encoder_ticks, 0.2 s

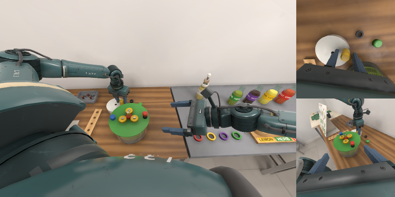R joints 100 23 -120 111 -3 15 -95, 342 114 1070, -19 87 -45, 98 22 1, 110. L joints 79 78 -105 98 -96 64 38, 391 446 901, 1 0 -100, 28 -96 1, 42. Torso joints 483. Base. Head 34 46. Camera 96 46 1412, 58 39 -72, 56 -83 0
3190,2305,687,3306,2018,2219,966,110,2947,2939,856,3166,952,2780,2481,42,483,0,0,2048,2439,2569

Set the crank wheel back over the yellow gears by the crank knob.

3190,2305,687,3306,2018,2219,967,110,2947,2939,856,3167,951,2780,2481,2,483,0,0,2048,2439,2569
